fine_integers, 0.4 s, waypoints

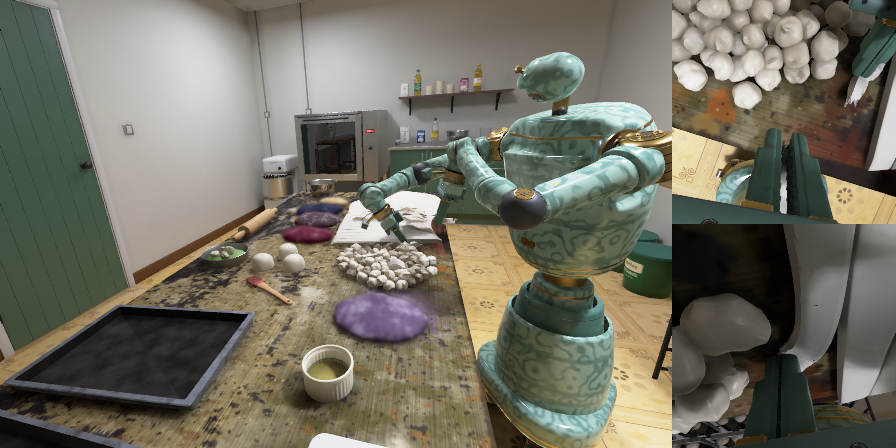R 505 -162 19, -55 19 -82, -33 -94 0, 0. L 442 -50 132, 25 -8 -96, -32 -95 -1, 6. Base. Camera 916 831 445, -16 -94 -31, -98 18 -6
50508,-16153,1884,-28619,4835,9113,10,44234,-5031,13152,30387,-4938,4117,635,0,0,0

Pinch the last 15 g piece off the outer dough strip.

50501,-16216,1632,-28625,4808,9078,29,42430,-11372,8171,30413,-4953,4039,749,6,7,5
